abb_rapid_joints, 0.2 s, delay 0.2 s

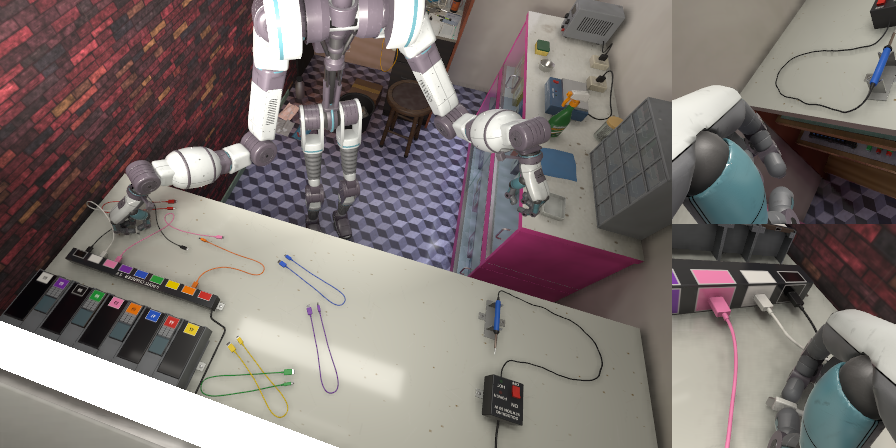R joints 15 11 61 100 -9 -77 21, 340 -812 -4, 10 1 -99, 14 -99 0, 0, tips 25 44 131, 27 71 132, 9 55 86. L joints 24 31 10 113 20 -97 18, 621 482 202, 0 1 -100, -94 -34 -1, 2, tips 24 -42 133, 27 -75 135, 9 -54 93. Torso joints 568. Base. Camera 1068 -282 1102, -48 15 -86, 22 97 5
T_ROB_R: MoveAbsJ [14.9,10.7,61.2,100.1,-9.5,-76.6,20.6], vmax, fine, tool0;
T_ROB_R: g_MoveTo 0.0;
T_ROB_R: Set_thumb [24.7,43.5,130.7];
T_ROB_R: Set_index [27.4,71.3,132.5];
T_ROB_R: Set_middle [8.7,54.5,85.9];
T_ROB_L: MoveAbsJ [23.7,31.4,10.4,112.9,20.5,-96.9,18.0], vmax, fine, tool0;
T_ROB_L: g_MoveTo 2.4;
T_ROB_L: Set_thumb [23.9,-41.7,132.9];
T_ROB_L: Set_index [26.9,-74.9,135.5];
T_ROB_L: Set_middle [9.0,-54.0,92.8];
Set_torso [568.3];
Set_base [0.0,0.0,0.0];

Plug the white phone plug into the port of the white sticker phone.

T_ROB_R: MoveAbsJ [15.6,11.6,61.0,102.3,-9.5,-79.9,20.0], vmax, fine, tool0;
T_ROB_R: Set_thumb [24.5,46.4,131.2];
T_ROB_R: Set_index [27.5,68.3,132.8];
T_ROB_R: Set_middle [8.8,54.6,79.4];
T_ROB_L: g_MoveTo 2.6;
T_ROB_L: Set_thumb [23.8,-41.5,132.9];
T_ROB_L: Set_index [26.1,-74.9,134.8];
T_ROB_L: Set_middle [9.0,-54.0,93.4];
Set_base [0.1,0.0,0.0];
